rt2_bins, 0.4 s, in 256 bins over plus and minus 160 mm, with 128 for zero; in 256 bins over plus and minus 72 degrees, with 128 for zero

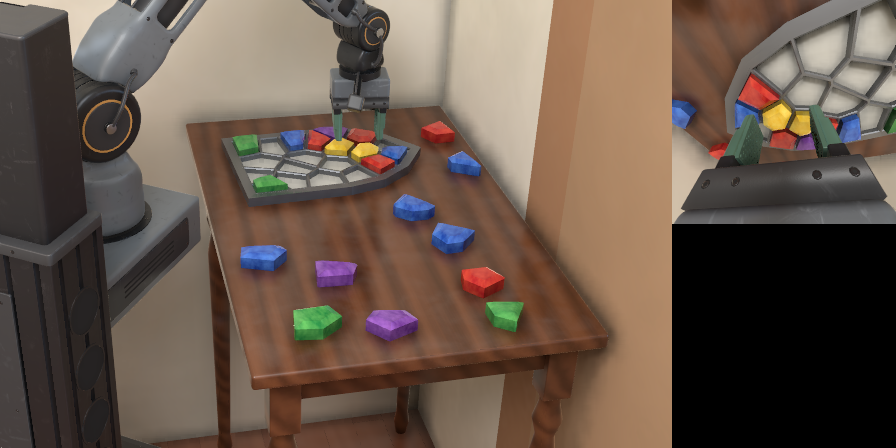R 501 -237 857, 1 -1 -100, -47 88 -1, 59. Base. Camera -1126 -833 1680, 81 31 -50, 38 -93 3

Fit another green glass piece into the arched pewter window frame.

0 63 60 128 128 129 165 95 128 128 128
